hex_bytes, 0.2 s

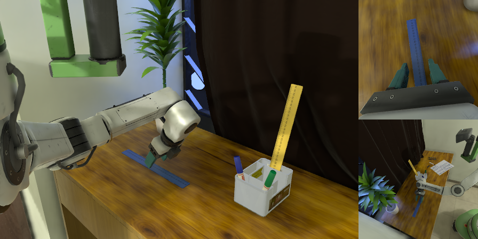R -88 542 903, -41 81 41, 71 0 70, 52. Camera 579, -1 41 91, 100 2 0

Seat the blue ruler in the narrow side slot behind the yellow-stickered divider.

7DF7F4835800800800728
